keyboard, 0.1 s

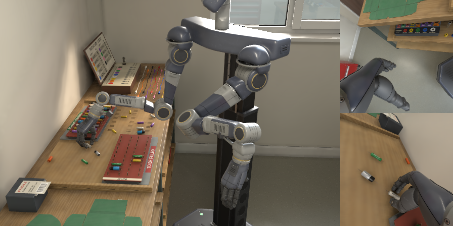R -408 938 1553, 0 100 0, -76 1 -65, 19, tips 15 30 124, 24 64 126, 6 64 125, -10 40 66, -22 39 59. L 225 830 1048, 32 91 27, 69 -42 59, 96, tips 15 12 123, 21 -106 124, 4 -106 125, -13 -107 122, -28 -104 102. Base. Camera 965, 0 44 90, 100 1 0

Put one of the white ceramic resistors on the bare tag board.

-
